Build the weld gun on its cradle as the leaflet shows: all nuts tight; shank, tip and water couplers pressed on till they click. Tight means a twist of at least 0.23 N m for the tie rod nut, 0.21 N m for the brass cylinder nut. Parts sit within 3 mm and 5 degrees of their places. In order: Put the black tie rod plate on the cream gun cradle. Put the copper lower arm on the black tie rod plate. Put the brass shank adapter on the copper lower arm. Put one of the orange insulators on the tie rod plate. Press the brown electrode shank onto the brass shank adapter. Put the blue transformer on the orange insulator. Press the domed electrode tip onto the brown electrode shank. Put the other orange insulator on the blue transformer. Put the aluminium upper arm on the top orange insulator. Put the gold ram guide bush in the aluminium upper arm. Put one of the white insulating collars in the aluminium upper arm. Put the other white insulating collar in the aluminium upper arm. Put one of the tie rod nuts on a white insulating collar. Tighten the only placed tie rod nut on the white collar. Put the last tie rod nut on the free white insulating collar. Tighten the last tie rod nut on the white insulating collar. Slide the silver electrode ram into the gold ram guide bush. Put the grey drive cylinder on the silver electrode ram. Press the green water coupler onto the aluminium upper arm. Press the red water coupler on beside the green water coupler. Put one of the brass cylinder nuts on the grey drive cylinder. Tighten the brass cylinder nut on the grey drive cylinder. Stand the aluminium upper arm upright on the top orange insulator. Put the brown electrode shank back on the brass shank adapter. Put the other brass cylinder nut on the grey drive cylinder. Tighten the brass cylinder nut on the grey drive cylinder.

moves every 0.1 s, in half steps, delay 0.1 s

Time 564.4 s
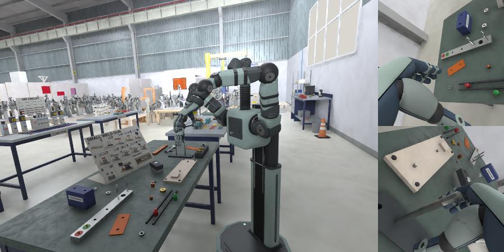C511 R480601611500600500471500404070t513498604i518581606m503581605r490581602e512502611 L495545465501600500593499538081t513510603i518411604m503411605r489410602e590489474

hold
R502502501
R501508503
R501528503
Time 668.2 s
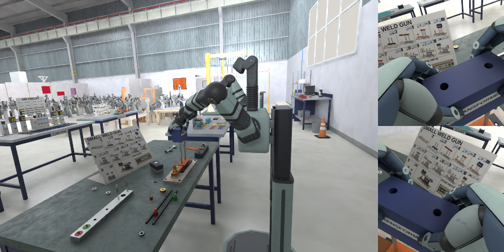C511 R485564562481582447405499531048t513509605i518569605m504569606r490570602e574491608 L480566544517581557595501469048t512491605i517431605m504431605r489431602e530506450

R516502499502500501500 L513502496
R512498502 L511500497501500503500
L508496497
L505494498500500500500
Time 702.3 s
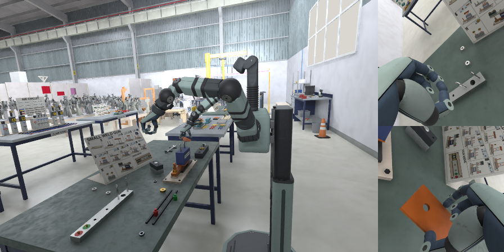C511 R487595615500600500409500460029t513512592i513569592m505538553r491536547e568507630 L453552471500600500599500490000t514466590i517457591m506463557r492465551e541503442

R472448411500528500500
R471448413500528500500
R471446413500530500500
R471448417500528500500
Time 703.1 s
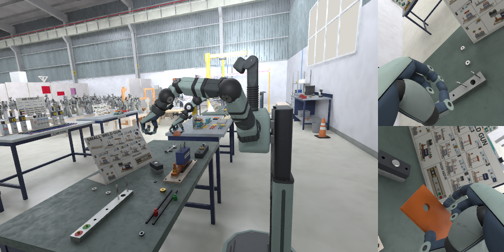C511 R475576582500600500400500496029t513512592i513569592m505538553r491536547e562496600 L453552470500600500600500490000t514466590i517457591m506463557r492465551e541503442

hold
hold
hold
hold
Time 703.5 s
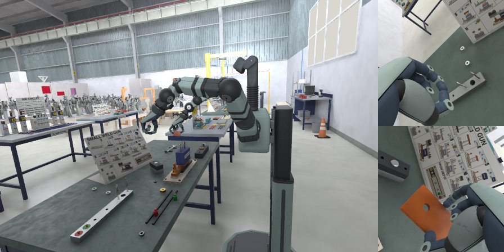C511 R475576583500600500400500495029t513512592i513569592m505538553r491536547e562496601 L453552471500600500599500490000t514466590i517457591m506463557r492465551e541503442

B500502498
B498509494
B497519488
B495529481
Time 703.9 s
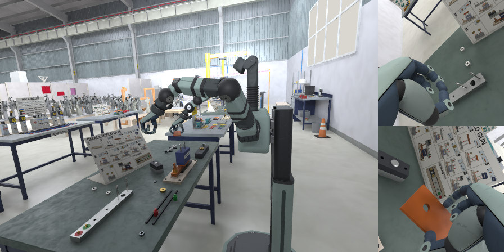C511 R475576583500600499400500497029t513512592i513569592m505538553r491536547e563496599 L452551471500600500599500489000t514466590i517457591m506463557r492465551e541503441

B494537476
B493545471
B492551467
B491555463
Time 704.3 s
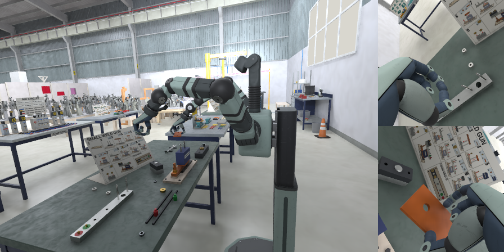C511 R477576575500600500400500504029t513512592i513569592m505538553r491536547e565496587 L445552465500600500598500481000t514466590i517457591m506463557r492465551e532503430

B491558461
B491559461
B491559462
B492556463
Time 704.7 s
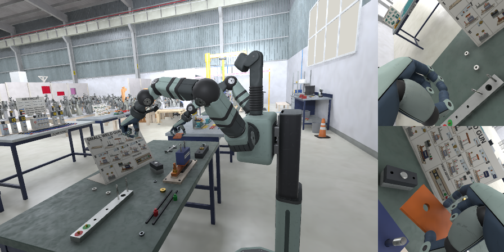C511 R478576564500600500401500516029t513512592i513569592m505538553r491536547e567496566 L433552458500600500595500470000t514466590i517457591m506463557r492465551e516503414

B493552465
B493546469
B493539474
B495531480
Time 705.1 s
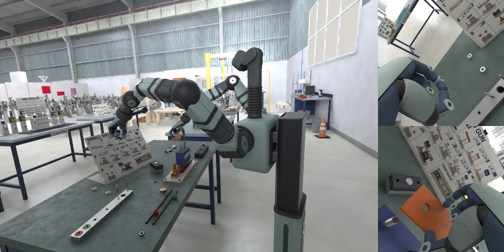C511 R478576555500600500403500526029t513512592i513569592m505538553r491536547e567496547 L423552454501600500592500460000t514466590i517457591m506463557r492465551e500503402

L507496504499500502500 B496522486
B498512492
hold
hold
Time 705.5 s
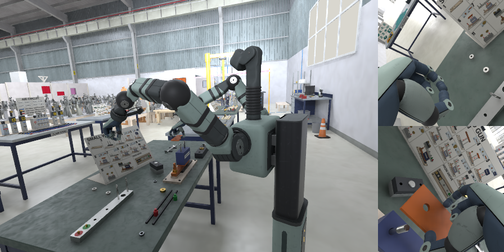C511 R478576551500600500404500530029t513512592i513569592m505538553r491536547e567496538 L419552453500600500590500457000t514466590i517457591m506463557r492465551e493503396

hold
L502498496
hold
hold
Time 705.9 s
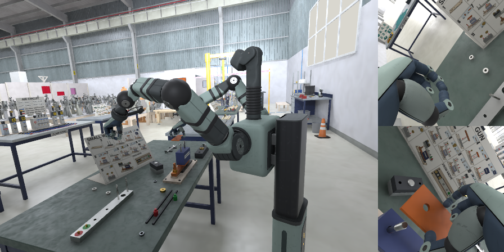C511 R478576552500600500404500530029t513512592i513569592m505538553r491536547e566496538 L419552453500600500590500457000t514466590i517457591m506463557r492465551e493503396

hold
hold
R506514505500502500500
R507526504500504500500
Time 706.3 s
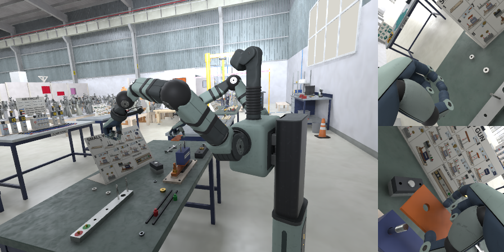C511 R478576551500600500405500530029t513512592i513569592m505538553r491536547e566496538 L419552453500600500590500457000t514466590i517457591m506463557r492465551e493503396

R506520501
hold
hold
hold
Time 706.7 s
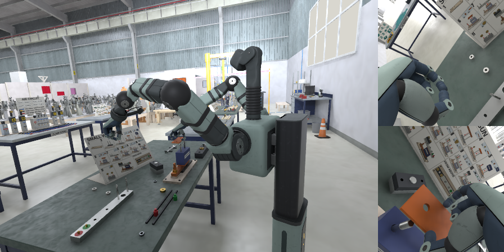C511 R479580552500600500405500531029t513512592i513569592m505538553r491536547e565497539 L419552453500600500590500457000t514466590i517457591m506463557r492465551e493503396

L504498500
hold
R503500504
hold
hold
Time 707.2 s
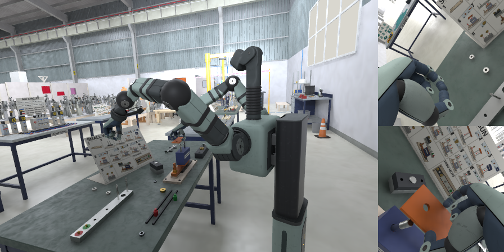C511 R479580552500600500405500531029t513512592i513569592m505538553r491536547e565497539 L419552453500600500590500457000t514466590i517457591m506463557r492465551e493503396

hold
R515500497
R527504491
R528504490
R524502492
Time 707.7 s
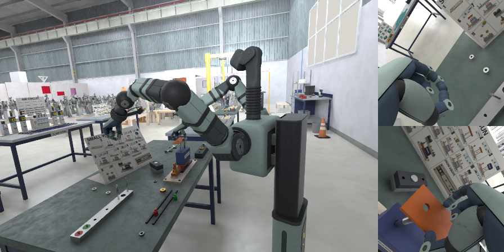C511 R481581551500600500405500531029t513512592i513569592m505538553r491536547e567496539 L419552453500600500590500457000t514466590i517457591m506463557r492465551e493503396

R518502496
R510502498
R505500498
hold
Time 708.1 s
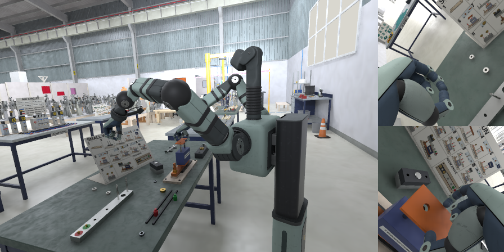C511 R485582550500600500405500531029t513512592i513569592m505538553r491536547e569495539 L419552453500600500590500457000t514466590i517457591m506463557r492465551e493503396

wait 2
R504500502
R504504502
R502506501
R503508499
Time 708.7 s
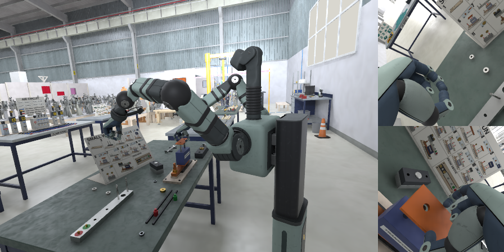C511 R485582550500600500405500531029t513512592i513569592m505538553r491536547e569495539 L419552453500600500590500457000t514466590i517457591m506463557r492465551e493503396

R503508499
R504508500
R504504502
hold
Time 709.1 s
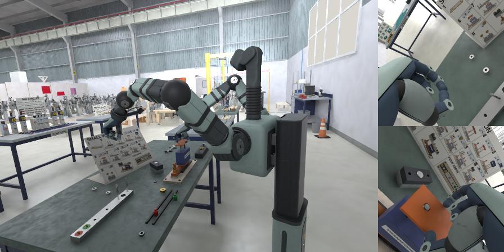C511 R485584550500600500405500531029t513512592i513569592m505538553r491536547e568496539 L419552453500600500590500457000t514466590i517457591m506463557r492465551e493503396

hold
hold
R504512500
R504526500
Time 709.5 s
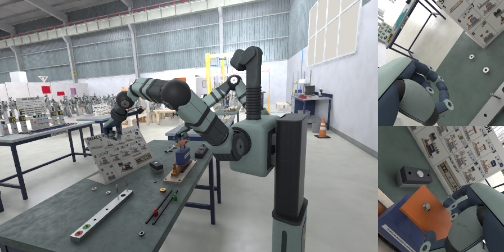C511 R484584550500600500405500531029t513512592i513569592m505538553r491536547e567496539 L419552453500600500590500457000t514466590i517457591m506463557r492465551e493503396

R504538502
R504544502t498511497i502486496r500501500
R504536502
R504524500
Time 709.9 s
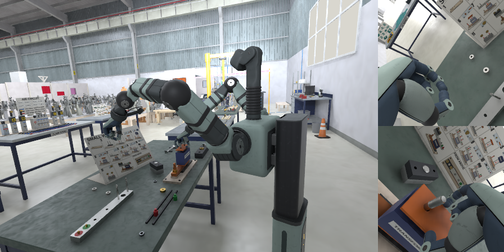C511 R485593550500600500405500531029t513512592i513569592m505538553r491536547e564499541 L419552453500600500590500457000t514466590i517457591m506463557r492465551e493503396

R504512500
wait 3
Li500501500
Lt500502503i499496505m500501504r500500501
Lt500511510i498481514m499499520r500503511
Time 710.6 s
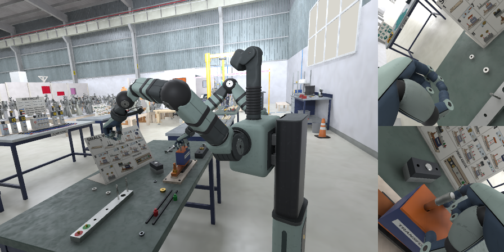C511 R485595550500600500405500531029t513512592i513569592m505538553r491537547e562500542 L419552453500600500590500457000t514466590i517457591m506463557r492465551e493503396

Lt498530515i499465515m498483539r499494537
Lt500539510i502461506m498456541r498463549
Lt499530503i503475499m499450526r498448538
Lt500517497i502488497r499452514
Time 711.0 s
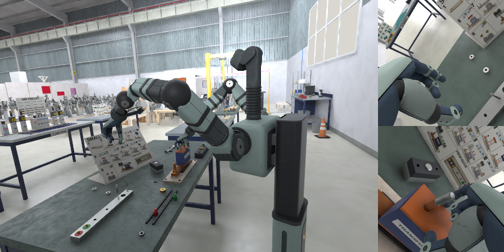C511 R485595550500600500405500531029t513512592i513569592m505538553r491537547e562500542 L419552453500600500590500457046t513494606i516423607m504447597r491459589e493503396

Lt499507498i501495499m500484500
Lr500489498
hold
Lm500499500
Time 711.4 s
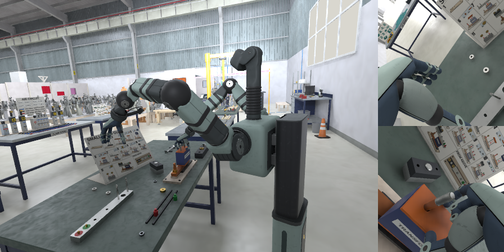C511 R485595550500600500405500531029t513512592i513569592m505538553r491537547e562500542 L419552453500600500590500457081t513511603i518411604m503412605r490412603e493503396

Rt499510497i502487496 Lt500495501i500504501m500501500r500500499
Rt500504499i501494499 L497524496500498500500t500491501i500508501m500505500r500504500
Rt500499500i500500501 L487562491500496500500t500491501i500508501m500508500r500508500
Ri500501501 L481590485500494500500t500494500i500506500m500510500r500510500
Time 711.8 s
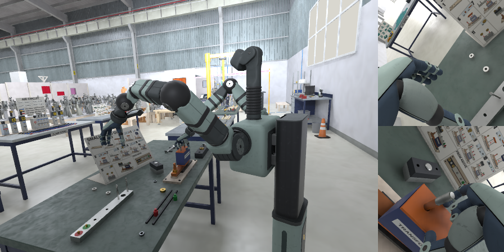C511 R485595550500600500405500531030t513512591i513569592m505538553r491537547e562500542 L418556452500600500591500458076t512504604i518417605m503414605r490413602e492504396

Ri500501502 L480602483500494500500t500495500i500505500m500505500r500504500
Rt500498500i500502502 L479604485500494500500t500498500i500501500m500501500r500504500
R502498501t500498501i500502503 L479606485502494501500t500487500i500507500m500503500r500503500
R502480501t500493506i500506508m500500501r500499501 L480606483502494501500t500499500i500501500m500503500
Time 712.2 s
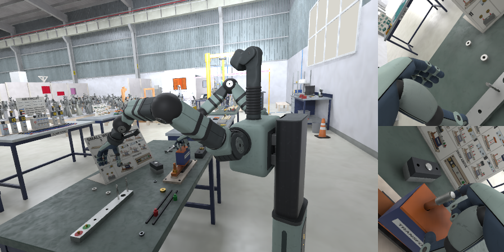C511 R485596550500600500405500531032t513510592i513572594m505538553r491537547e562500542 L413578449500600500592499462065t513499604i518422605m503421605r490420602e486513393

R503456499t500493506i500506507m500499505r500499504 L480604483500494500500m500502500e464552500
R509438505i500503502r500499504 L478604482499492502500i500498500r500501500
R516428513500502500500i500498498m500500505r500499505 L478604482501492503500
R529430531500508500500m500500505r500499504 L481592485
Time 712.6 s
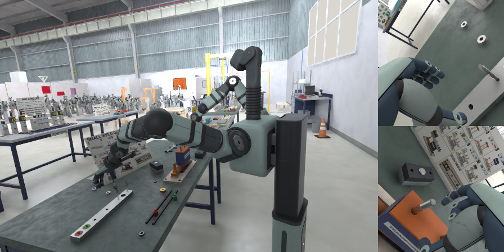C511 R485586551500600500405500531041t513503598i513577600m505537557r492535551e566497540 L407602445500600500594500467062t512497604i518423605m503423605r490423602e478523392

R544438550500512500500r500499504 L486574488500496500500
R557448563500514500500m500499503 L492546494
R566456572500516500500
R571464577500518500500m500500501 L504498500
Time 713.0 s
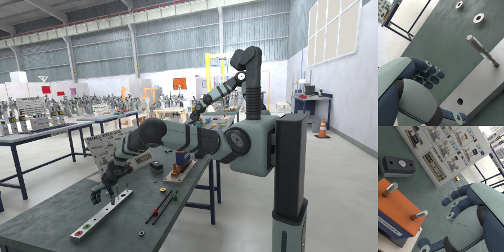C511 R495573562500600500408500540040t513503598i513575599m505536562r492534555e579491541 L404616442501600500595499469062t512498604i518423605m503423605r490423602e474530395

R571466577500518500500
R569468576500518500500 L503498499
R568468578500518500500
R570468579501518498500
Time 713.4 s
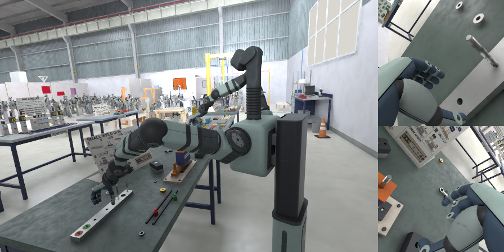C511 R510566579499600500415500552041t513503598i513575599m505537563r492534555e593489543 L404616442500600500595500469062t512498604i518423605m503423605r490423602e474531395

R570466579501518498500
R570466579502518501500e552516529
R570466579502518501500e565538558
R570468579500520500500e559548564
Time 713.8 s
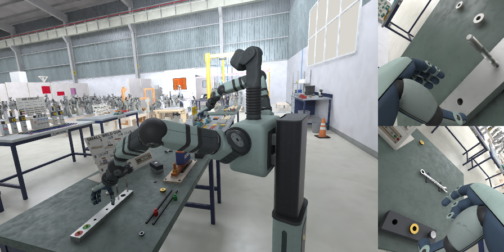C511 R525559596499600500423499563041t513503598i513575599m505537563r492534555e604491547 L404616442500600500595500469062t512498604i518423605m503423605r490423602e474531395

R570468579500520500500e543544552
R569468576501518498500e531534536
R565468570501516498500e519524524
R546478546500512500500e508514511
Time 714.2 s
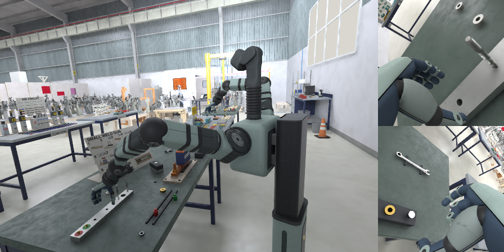C511 R540552613500600500432500574041t513503598i513575599m505537563r492534555e616500558 L404616443500600500595500469062t512498604i518423605m503423605r490423602e474531395

R519490519e498504504
hold
hold
hold
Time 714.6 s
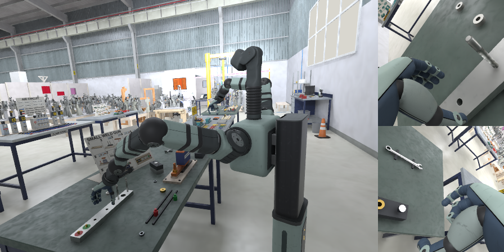C511 R544550617499600500435500576041t513503598i513575599m505537563r492534555e617502559 L404616442500600500595500469062t512498604i518423605m503423605r490423602e474531395

hold
L506516497500498500500
L508532493501496503500
L507536495
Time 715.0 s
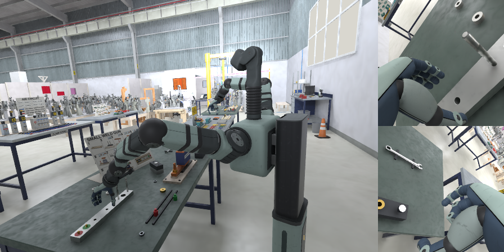C511 R544550617500600500435500576041t513503598i513575599m505537563r492534555e617502559 L405619442500600500595500470062t512498604i518423605m503423605r490423602e473531395

L504532497500500500500
L501526498
R503500499 L503520499t500497500i500502500m500502500r500501500
L502512501t500494500i500505500m500505500r500505500
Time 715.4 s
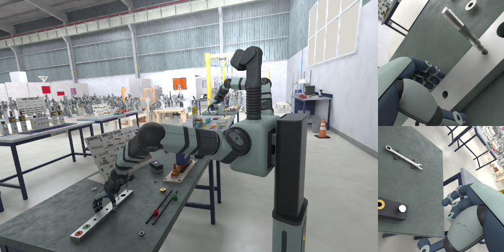C511 R544550617500600500435500576041t513503598i513575599m505537563r492534555e617502559 L405625441500600500596500471062t512498604i518423605m503423605r490423602e472534396

Li500505500m500505500
L503500499t500495500i500505500m500505500r500505500
Lt500495500i500505500m500505500r500505500
Lt500495500i500505500m500505500r500505500
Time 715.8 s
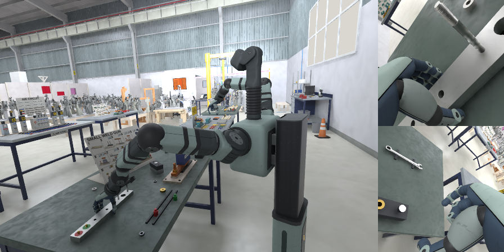C511 R544550617500600500435500576041t513503598i513575599m505537563r492534555e617502559 L405627442500600500596500471050t512492604i518430605m503429605r490429602e471535396

Lt500495500i500505500m500505500r500505500
Lt500496500i500505500m500505500r500505500
Lt500493500i500504500m500502500r500505500
Lt502477495i499512498m500505498r500503499
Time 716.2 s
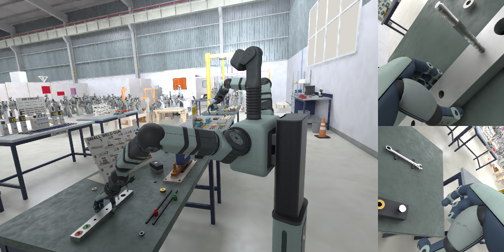C511 R544550617500600500435500576041t513503598i513575599m505537563r492534555e617502559 L405627442500600500596500471043t512489604i518434605m503434605r490434602e471535396

Lt504462488i499520495m500510497r500505499
Lt504459485i499523494m500512497r500506499
Lt504459484i500525493m500514497
hold
Li499525493
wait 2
L501480498
L503462499500500500500
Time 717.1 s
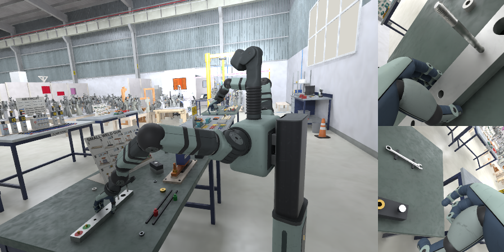C511 R544550617500600500435500576041t513503598i513575599m505537563r492534555e617502559 L405627442500600500595500470040t512486604i517434605m503434605r489434602e471535396

L507448508501506503500
L518442514501510503500e512486486
L524452519500516500500
L528466524500520500500
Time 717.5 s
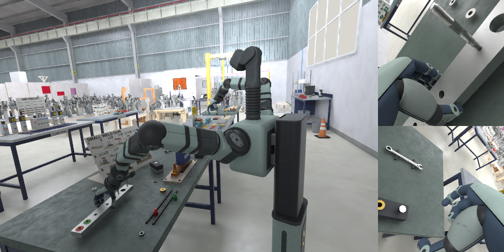C511 R543550617500600500435500576041t513503598i513575599m505537563r492534555e617502559 L407619443500600500594500467040t514487605i517434605m503434605r489435602e474532393

L534476526499524502500
L536474530499528502500
L541472535500530500500t501459483r501506499
L544470536500532500500
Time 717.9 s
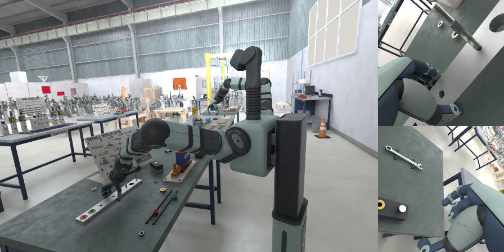C511 R543550617500600500435500576041t513503598i513575599m505537563r492534555e617502559 L413614448499600500587500450040t514487605i517434605m503435605r489435602e476530390

L548468538500534500500
L549468541500538500500
L550468542500538500500
L551468540500538500500
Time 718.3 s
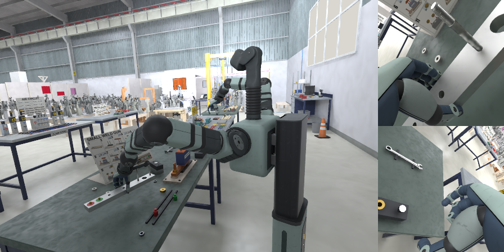C511 R544550617500600500435500576041t513503598i513575599m505537563r492534555e617502559 L422609457500600500571500429040t513487605i517434605m503434605r490435602e478528389

L549466541499538502500
L550468542499538502500
L550468542500538500500
L551468540500538500500e499486515
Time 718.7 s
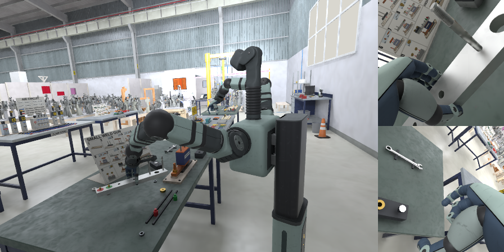C511 R544550617500600500435500576041t513503598i513575599m505537563r492534555e617502559 L433603466499600500548500412040t513487605i517434605m503434605r490435602e479524391

L551468540500536500500
L550470539500536500500
L549468541500538500500
L550468542500538500500t501459483m501514496r500506499
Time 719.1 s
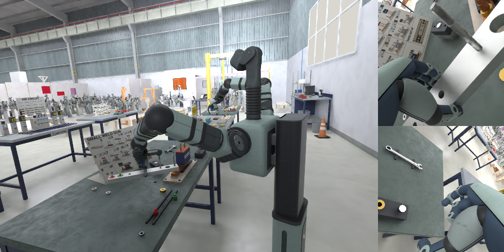C511 R544550617500600500435500576041t513503598i513575599m505537563r492534555e617502559 L443598475500600500521500402040t513487605i517434605m503434605r490435602e479520394

L550468539500538500500
L550468539500538500500
L549468541500538500500
L550470539500538500500
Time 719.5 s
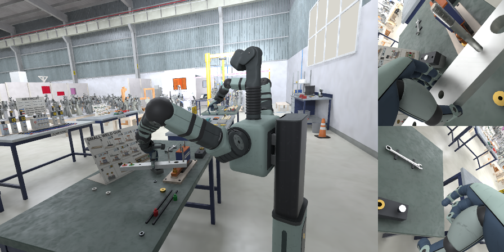C511 R544550617500600500435500576041t513503598i513575599m505537563r492534555e617502559 L453592484500600500492500400040t512487604i517435605m503434605r489434602e479515401

L550470539500536500500
L550468539502536501500
L550468539502538501500
L550468539500538500500
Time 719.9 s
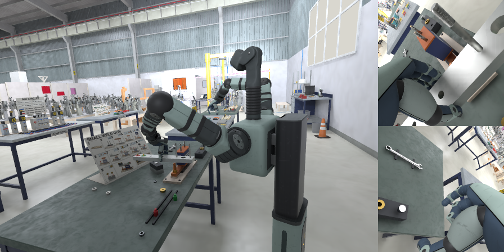C511 R544550617500600500435500576041t513503598i513575599m505537563r492534555e617502559 L464587493500600500464500407040t512487604i517435605m503434605r489434602e479511410

L549470541500538500500
L549470541499538502500
L550470539499536502500
L550468539500536500500
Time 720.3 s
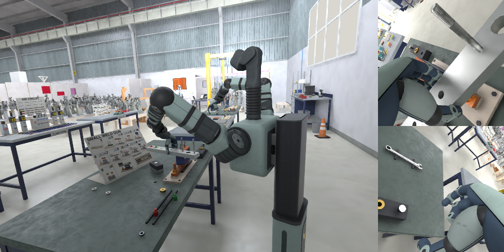C511 R544550617500600500435500576041t513503598i513575599m505537563r492534555e617502559 L474581503500600500439500421040t512487604i517435605m503434605r489434602e480507421

L548468538500538500500
L548470538500538500500
L548472538502538501500
L549476536500536500500
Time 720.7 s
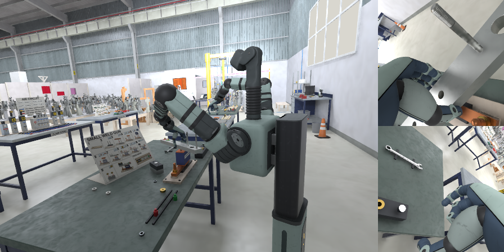C511 R544550617500600500435500576041t513503598i513575599m505537563r492534555e617502559 L485576512500600500419499442040t512487604i517435605m503434605r489434602e482505433

L547484536500536500500
L545494535500536500500
L542498533502532501500
L536500530500530500500
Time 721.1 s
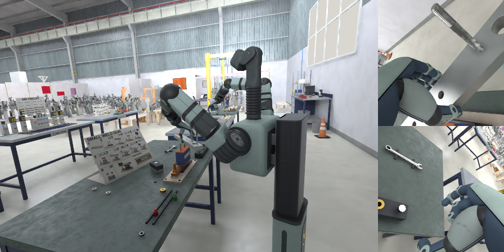C511 R544550618500600500435500576041t513503598i513575599m505537563r492534555e617502559 L495573521500600500406500467040t512487604i517435605m503434605r489434602e485505446

L534498526500526500500
L531498523502524501500
L528498519502522501500
L526498516500520500500
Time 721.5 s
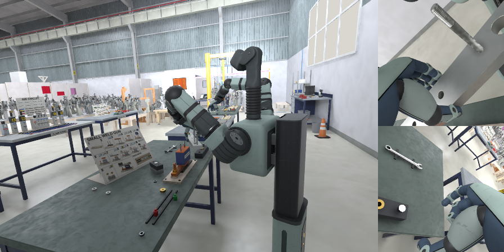C511 R544551618500600500435500576041t513503598i513575599m505537563r492534555e617502559 L502574528499600500401499487040t512487604i517435605m503434605r489434602e488507456

L516496508
hold
L500494496503500499500
hold
